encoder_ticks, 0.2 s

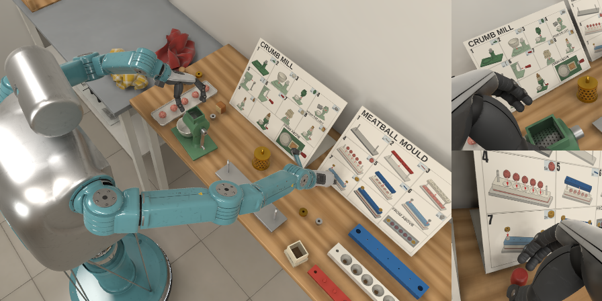R joints 79 32 -103 32 78 -25 72, 715 -415 908, 33 31 -89, 69 -72 0, 31, tips 15 24 124, 23 71 125, 6 71 125. L joints 65 25 -53 112 45 -84 70, 500 15 1089, -4 -41 -91, -100 10 0, 66, tips 15 -6 124, 24 -87 126, 6 -87 125. Torso joints 358. Base. Camera -13 -752 2150, 37 42 -83, 76 -65 1
2950,2412,873,2408,2937,1760,2865,31,15,24,124,23,71,125,6,71,125,2786,2330,1446,3320,2557,1095,2843,66,15,-6,124,24,-87,126,6,-87,125,358,0,0,2048

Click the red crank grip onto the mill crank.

2943,2404,877,2393,2941,1764,2857,37,15,20,124,24,72,125,6,73,125,2786,2330,1446,3320,2558,1095,2843,66,15,-6,124,24,-87,126,6,-88,125,358,0,0,2048
